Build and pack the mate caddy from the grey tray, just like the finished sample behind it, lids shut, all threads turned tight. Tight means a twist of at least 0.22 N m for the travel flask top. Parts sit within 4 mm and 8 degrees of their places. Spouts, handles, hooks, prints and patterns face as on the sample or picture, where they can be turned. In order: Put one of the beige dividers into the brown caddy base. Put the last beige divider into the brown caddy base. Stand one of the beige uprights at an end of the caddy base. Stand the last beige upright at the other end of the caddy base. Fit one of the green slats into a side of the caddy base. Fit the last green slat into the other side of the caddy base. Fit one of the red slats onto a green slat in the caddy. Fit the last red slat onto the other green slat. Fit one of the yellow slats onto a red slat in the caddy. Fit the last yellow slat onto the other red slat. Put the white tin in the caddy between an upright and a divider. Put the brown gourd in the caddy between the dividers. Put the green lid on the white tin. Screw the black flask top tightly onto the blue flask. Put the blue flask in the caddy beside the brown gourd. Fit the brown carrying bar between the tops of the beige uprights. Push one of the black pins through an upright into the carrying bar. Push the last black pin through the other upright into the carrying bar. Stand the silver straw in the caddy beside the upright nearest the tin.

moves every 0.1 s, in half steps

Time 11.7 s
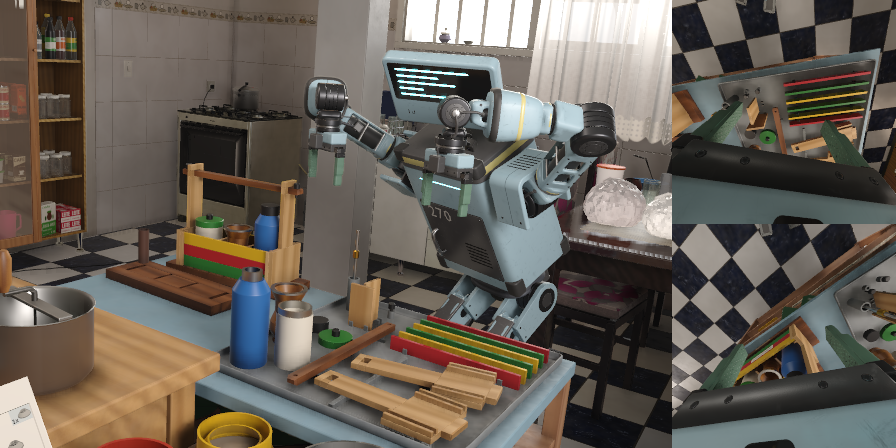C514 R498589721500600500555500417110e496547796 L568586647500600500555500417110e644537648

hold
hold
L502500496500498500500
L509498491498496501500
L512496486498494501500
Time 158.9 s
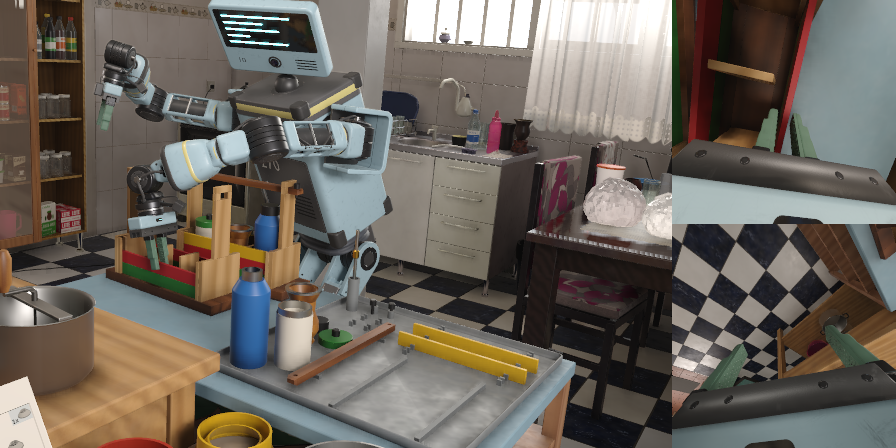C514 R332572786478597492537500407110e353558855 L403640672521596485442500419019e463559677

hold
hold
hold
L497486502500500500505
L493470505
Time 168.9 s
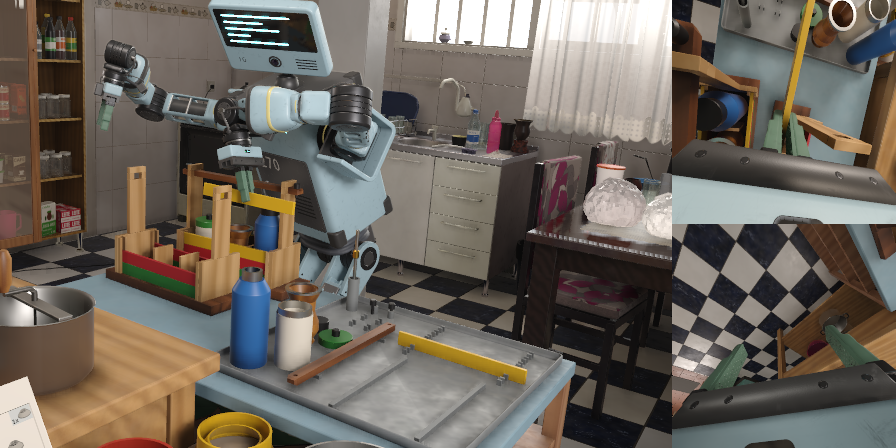C514 R332572786478597492537501407110e353558855 L455595675525592469443488419007e509535662

L407512546500500503500e395492525
L408522547
L412532545498502504500
L419546542
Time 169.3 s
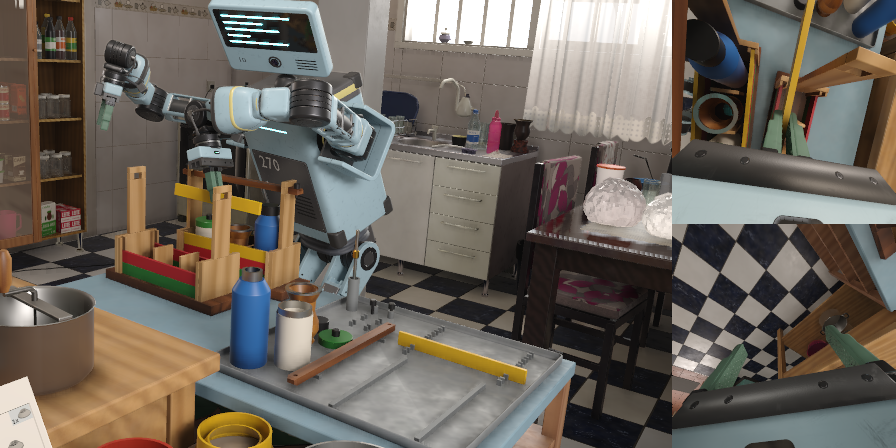C514 R332572786478597492537501407110e353558855 L435599685524592469443487419007e486535668

L428560536498500501500
L445572526498500501500e435534526
L464578518
L481568508498502501500
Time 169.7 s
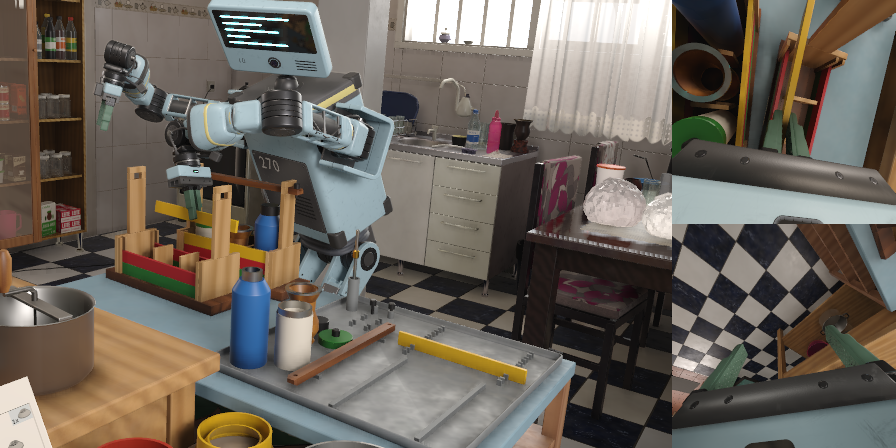C514 R332573786478597492537501407110e353559855 L420615693523592467443486419007e471543674

L492552503
L498530501500500503500
hold
hold
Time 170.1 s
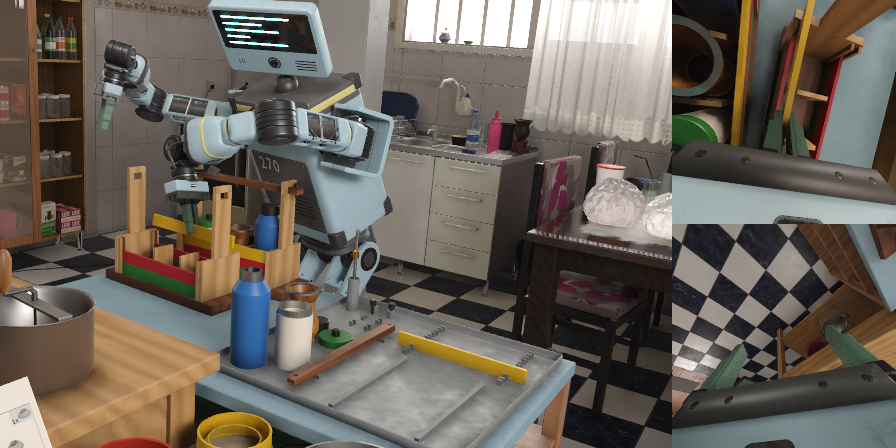C514 R332572786478597492537500407110e353559855 L419622693522592466443484420007e469548674

hold
hold
L500508497
L500518497497500500500
L502520499
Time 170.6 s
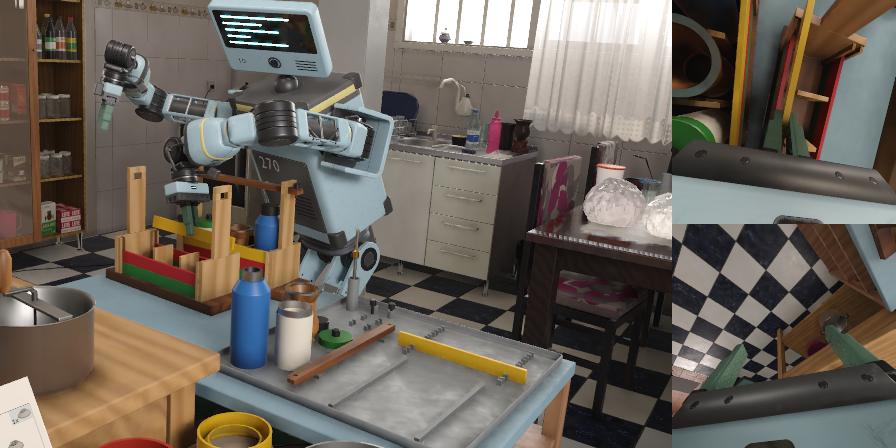C514 R332572786478597492537500407110e353559855 L419624693522591466443484420007e469549674

L501516502
L502510503
L503506505503500498500
L502506503511500492500
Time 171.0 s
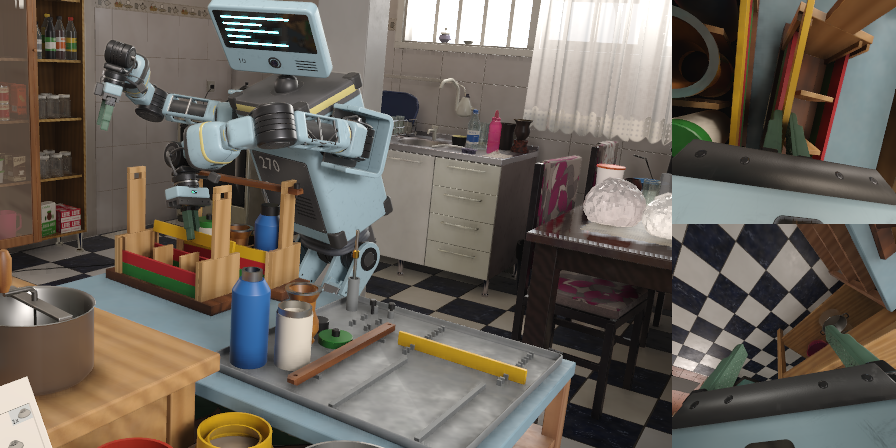C514 R332572786478597492537500407110e353559855 L420626693523591466443484420007e469550674

L501504502520500486500
L500506500518500487500
L499506498511500492500
L499504498505500497500
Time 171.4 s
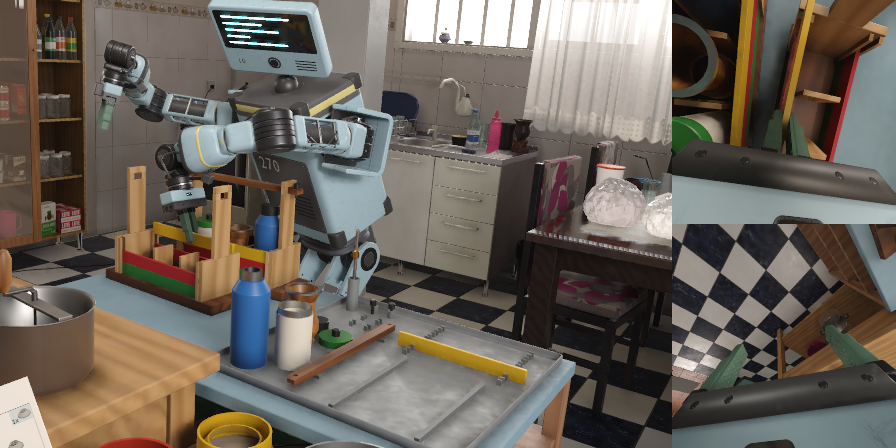C514 R332572786478597492537500407110e353559855 L419627693530592477442498419007e468553674

hold
hold
L500510500e495502503
L500522500e495506503
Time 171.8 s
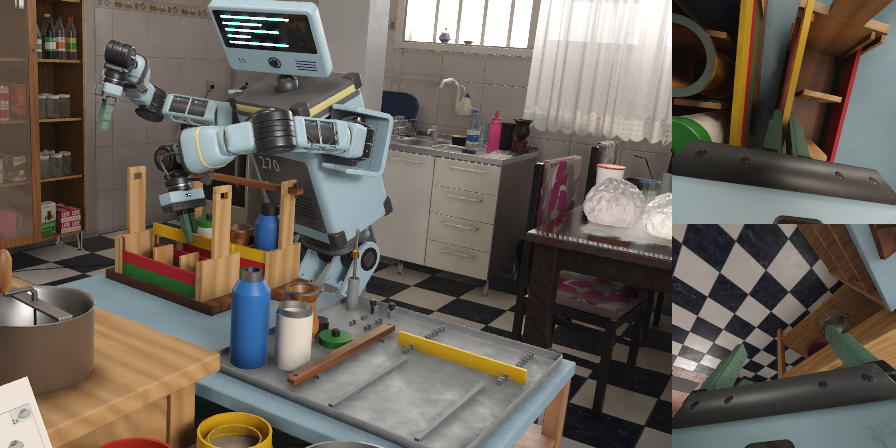C514 R332572786478597492537500407110e353559855 L419628693530592477442499419007e468554674

L500526500
L500524500
L500520500
L500516500
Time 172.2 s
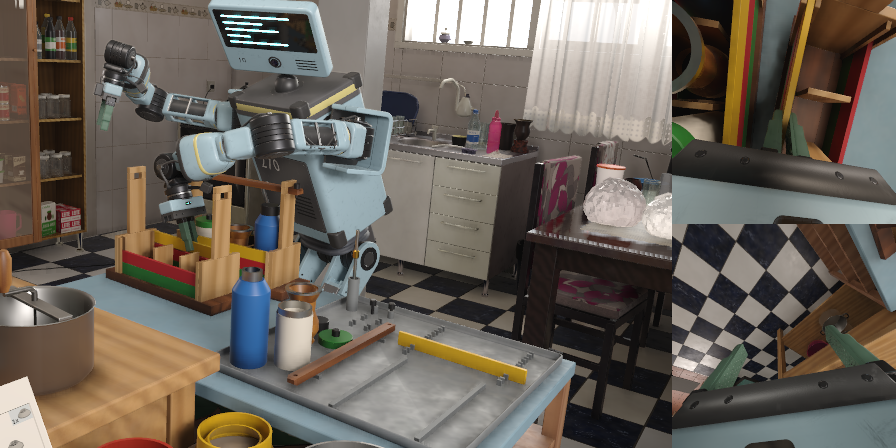C514 R332572786478597492537501407110e353558855 L419633693530592477442499419007e467556674

hold
L500506500
L500504500
L500502500
hold
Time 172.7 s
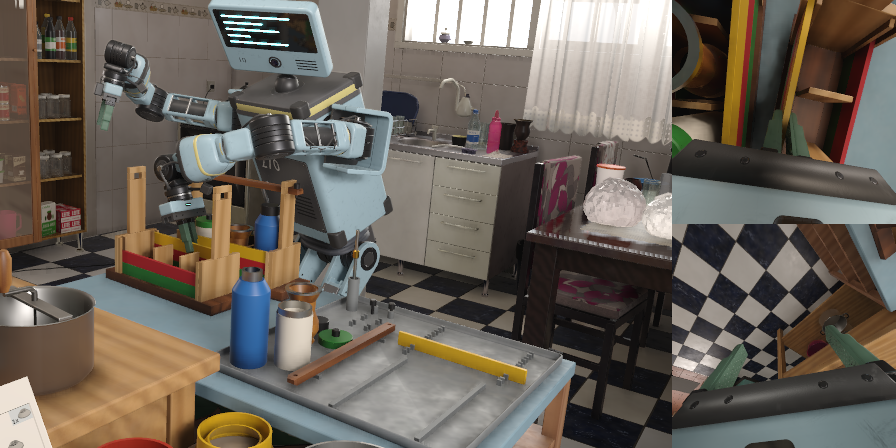C514 R332572786478597492537500407110e353558855 L419634693530592477442499419007e467557674

hold
L500502500500500500512
hold
hold
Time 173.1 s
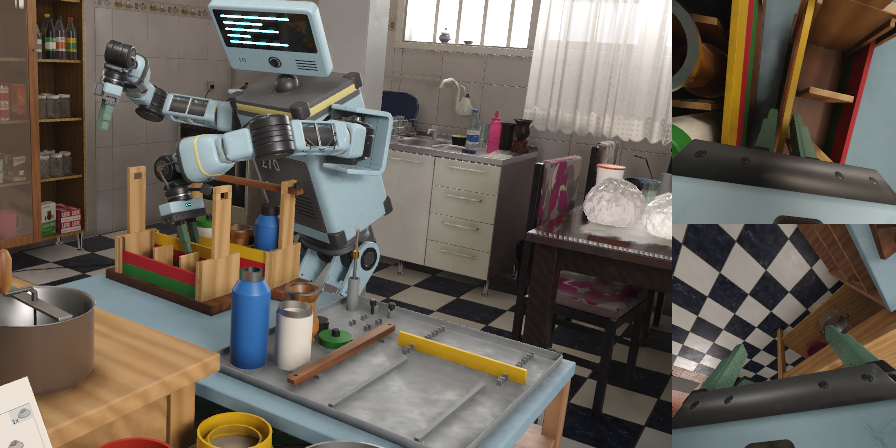C514 R332572786478597492537500407110e353558855 L419634693531592477442499419019e467557674

hold
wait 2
L495486503500500500505
L490472507
L485456510
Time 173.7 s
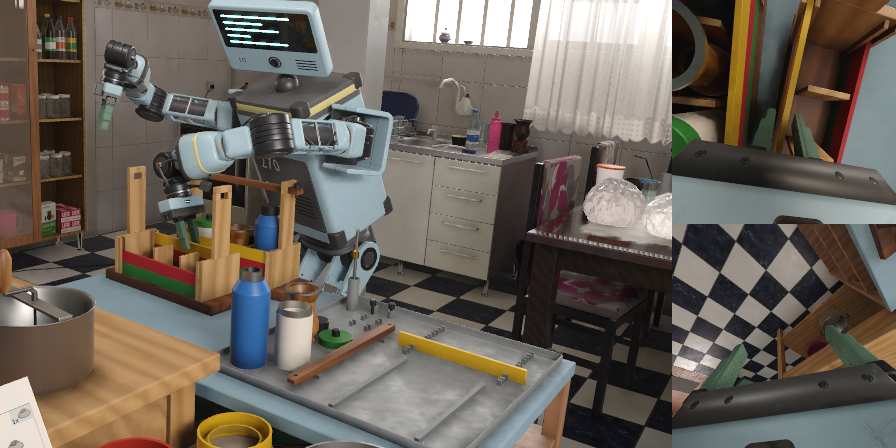C514 R332572786478597492537500407110e353558855 L418631694530592477442499419024e467555675

L485444510
L495432506e503458505
L508428501501500502500e517456496
L529424489502500503500e544454479
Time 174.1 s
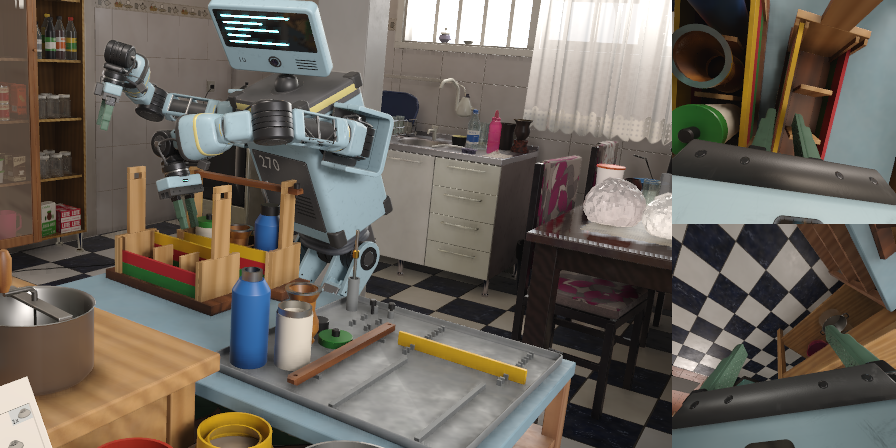C514 R332572786478597492537500407110e353558855 L417617695530593477442499419024e468547675

L551428479504498502500e563458468
L569434469503498505500e580462461
Re500498500 L580450464503500505500e592472460
L582460457503500505500e597482464
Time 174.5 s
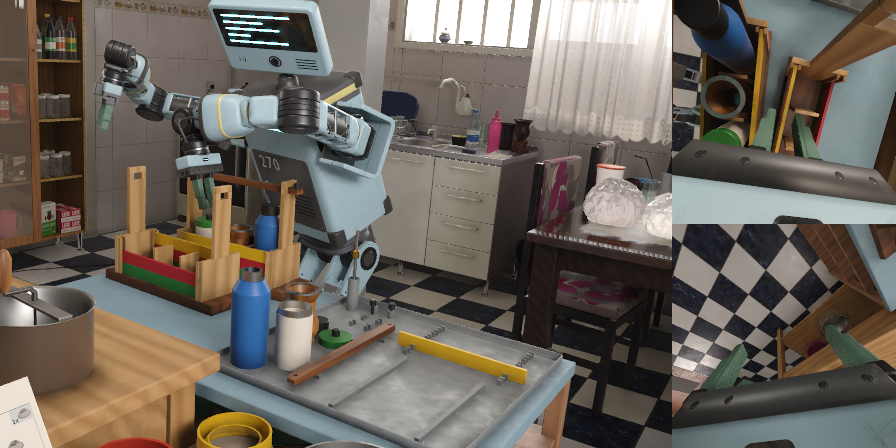C514 R332572786478597492537500407110e353558856 L431603689526594480442498419024e485539667

L587472453504500502500e602492468
L589476452504500502500e608496473
L589484452502500503500
L588488451502500503500
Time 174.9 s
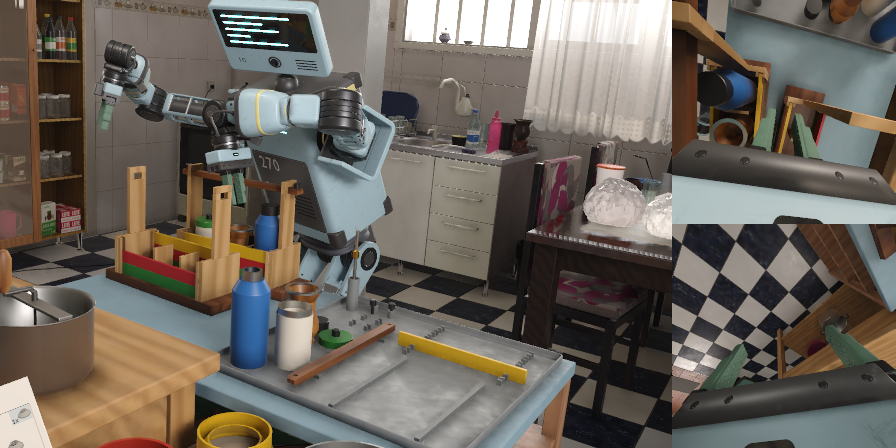C514 R332572786478597492537500407110e353558855 L450598679523596482442499419024e509539661

L589492450502498503500
L591496448504498502500
L588500448502500503500e613526508
L587502446502500503500
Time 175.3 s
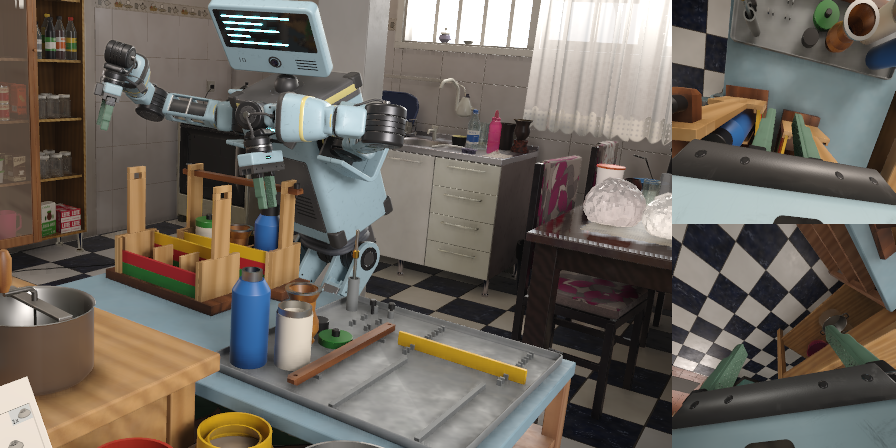C514 R332572786478597492537500407110e353558856 L470597668520597485442499418024e534544661

L587504446502500503500
L589506445502500503500
L589508445502500503500
L587510446502500503500
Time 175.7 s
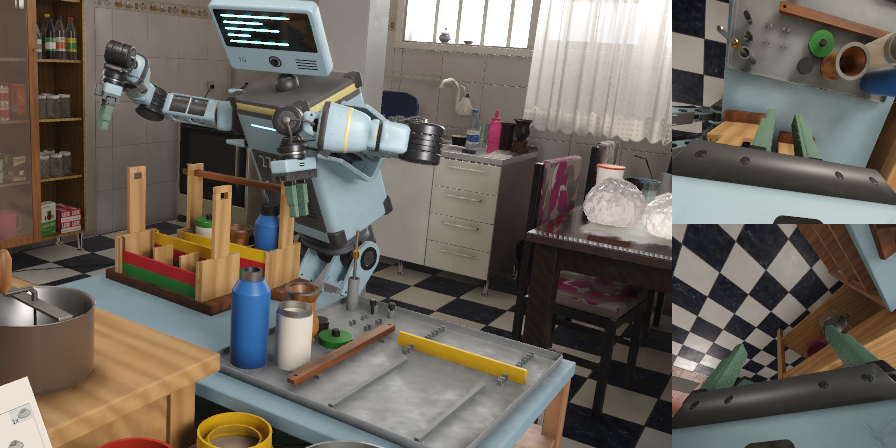C514 R332572786478597492537500407110e353558856 L489598656517598487442499418024e556554667

L587512446502498503500
L586514445502498503500
L586516445502500503500
L586516445502500503500e547538543
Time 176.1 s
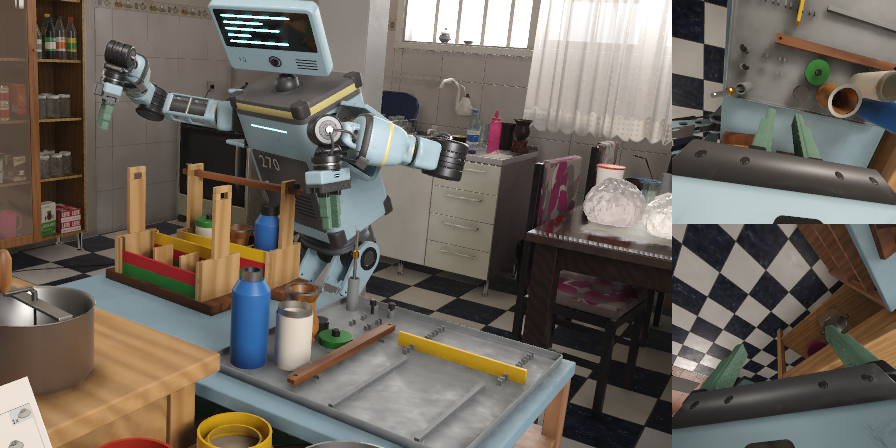C514 R332572786478597492537500407110e353558856 L508602644514599490443499418024e571563676

L586518445502500503500e538534537
L584520446502500503500e530530533
L583520444502500503500e525524529
L583524444502500503500
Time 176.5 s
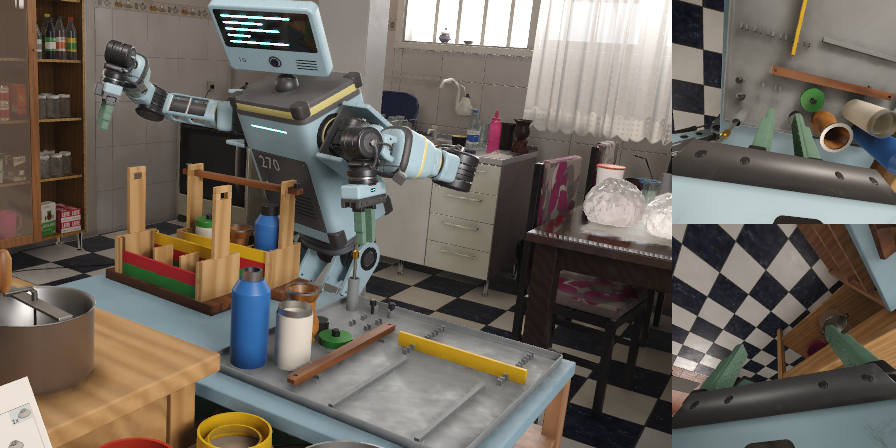C514 R332572786478597492537500407110e353558856 L527606632510599492443500418024e579570684

L583526444502500503500
L583528444502500503500
L580528444502500503500
L579530442502500503500e497500495
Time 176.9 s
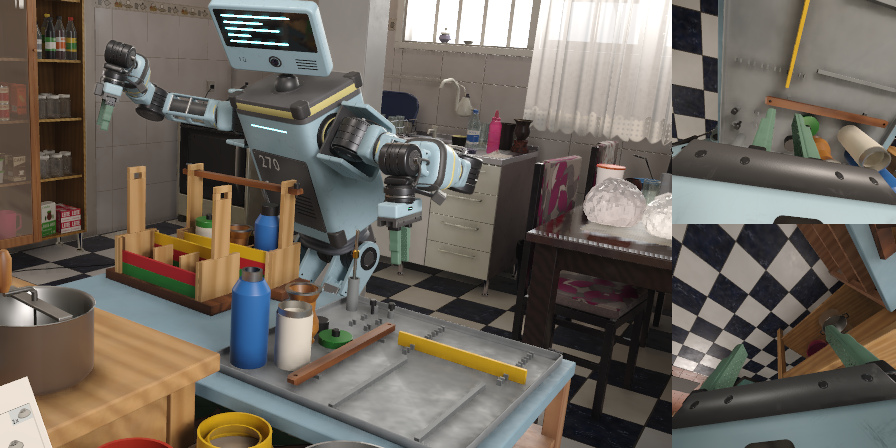C514 R332572786478597492537500407110e353558856 L545612620507600495443500418024e581571687

L576534442502500503500e493500493
L575536443502500503500e486494483
L573540444502500503500e479486473
L570550443502500503500
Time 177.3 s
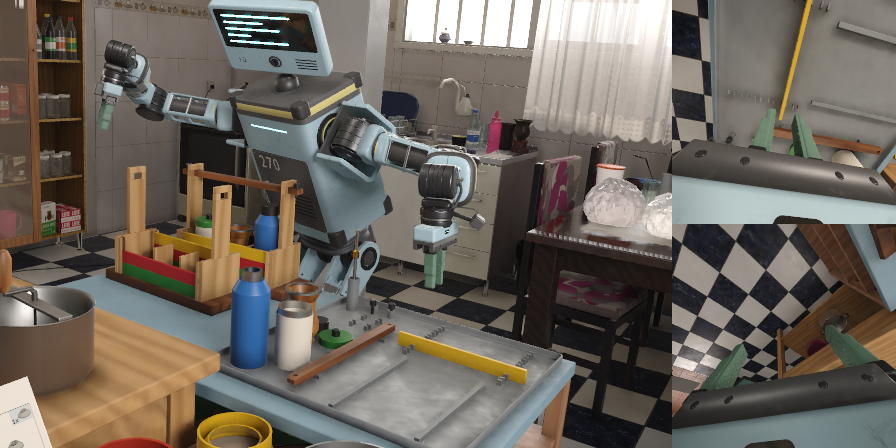C514 R332572786478597492537500407110e353558856 L562621608504600498443501418024e578570683

L562554446502500503500
L549556456502500503500
L537560466501500504500
L524556476
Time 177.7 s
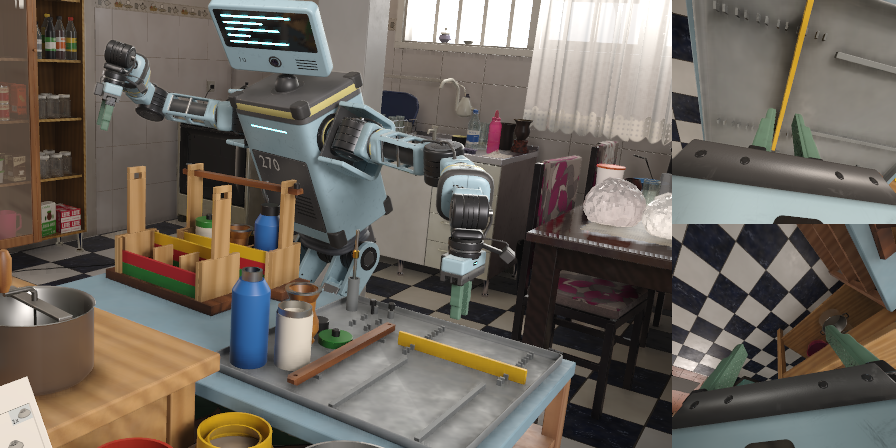C514 R332572786478597492537500407110e353558856 L573633598500600501443501418024e568565674

L512548486
L503534493500500500500
L500516497
hold
